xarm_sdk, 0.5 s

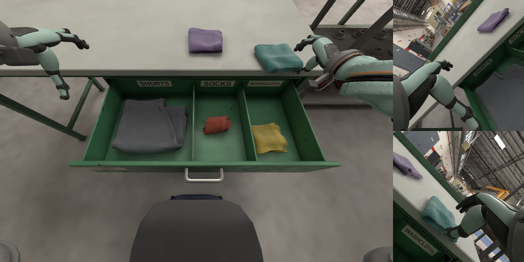R 616 -316 276, 57 3 -82, 82 4 57, 51, tips 13 8 104, 18 71 105, 3 71 105. L 490 266 336, 9 0 -100, -100 -2 -9, 81, tips 13 31 89, 18 -110 90, 3 -110 91. Base. Head 0 45. Camera 244 0 550, 42 0 -91, 0 -100 0
right.set_servo_cartesian([616.2, -316.1, 275.6, 145.0, 0.0, 93.0])
right.set_gripper_position(538)
right.move_thumb(13.0, 7.8, 104.3)
right.move_index(17.6, 71.2, 105.3)
right.move_middle(3.2, 71.5, 105.1)
left.set_servo_cartesian([490.3, 265.9, 336.2, -174.7, -0.1, -88.9])
left.set_gripper_position(850)
left.move_thumb(12.9, 30.9, 89.0)
left.move_index(18.0, -109.8, 89.9)
left.move_middle(3.5, -110.4, 90.7)
base.move(0.0, 0.0, 0.0)
head.move(-0.1, 45.0)

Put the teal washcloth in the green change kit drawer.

right.set_servo_cartesian([623.0, -323.9, 241.5, 129.9, -0.3, 95.2])
right.set_gripper_position(531)
right.move_thumb(12.0, 7.7, 104.3)
right.move_index(17.6, 70.8, 105.3)
right.move_middle(3.3, 71.6, 104.8)
left.set_servo_cartesian([490.5, 265.9, 336.1, -174.7, -0.1, -88.9])
left.move_thumb(12.4, 31.7, 88.6)
left.move_index(17.9, -109.9, 89.8)
base.move(0.0, -0.1, 0.0)
